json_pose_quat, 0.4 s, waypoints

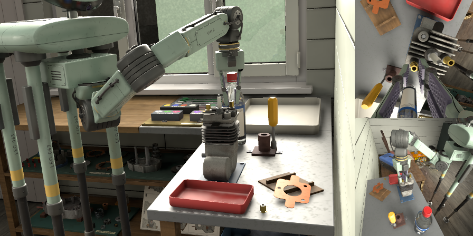R 558 261 235, 0 0 -100, -77 -64 0, 20. Base. Camera 1313 -813 536, -65 71 -26, 75 66 -8
{"arm": {"position": [0.558, 0.261, 0.235], "rotation": [0.001, 0.905, -0.426, -0.001], "gripper": 0.020}, "base": [0.000, 0.000, 0.000]}

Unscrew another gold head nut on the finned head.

{"arm": {"position": [0.560, 0.262, 0.236], "rotation": [0.001, 0.620, -0.784, 0.000]}}
